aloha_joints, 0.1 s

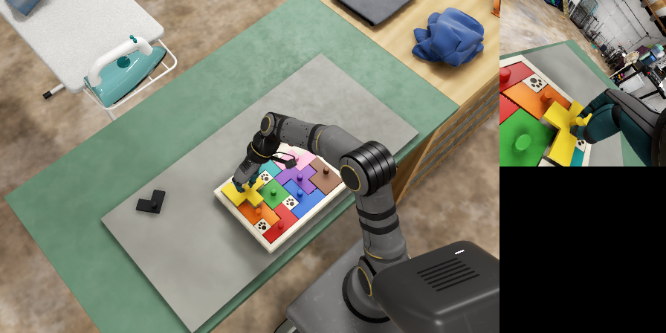R joints 23 31 17 100 35 57 -112, 475 46 77, -1 1 -100, 12 99 1, 4, tips 13 27 104, 13 50 105, 6 38 53. Torso joints 564. Base. Camera 4 401 1323, 36 -29 -89, -66 -75 -3
[0.396, 0.535, 0.300, 1.743, 0.610, 0.991, -1.948, 0.06, 0.013, 0.027, 0.104, 0.013, 0.050, 0.105, 0.006, 0.038, 0.053, 0.564, 0.000, 0.000, 0.000]

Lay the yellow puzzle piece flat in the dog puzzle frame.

[0.396, 0.544, 0.300, 1.741, 0.611, 0.984, -1.951, 0.00, 0.014, 0.039, 0.100, 0.015, 0.039, 0.101, 0.006, 0.037, 0.054, 0.564, 0.000, 0.000, 0.000]
